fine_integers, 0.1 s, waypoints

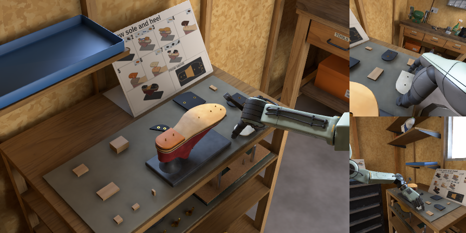R 517 -142 829, 37 -7 -92, -19 -98 0, 60, tips 20 2 149, 20 110 150, 8 53 90, -13 49 80. Camera 98 874 1808, 43 -62 -66, -82 -58 1
51688,-14222,82878,30331,-2916,6012,6017,1959,185,14873,1964,10972,15012,811,5252,9001,-1342,4860,7997

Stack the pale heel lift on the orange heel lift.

51715,-14208,82838,30310,-2885,5909,5920,1960,374,14872,1965,10831,15011,813,5254,9011,-1340,4860,8007
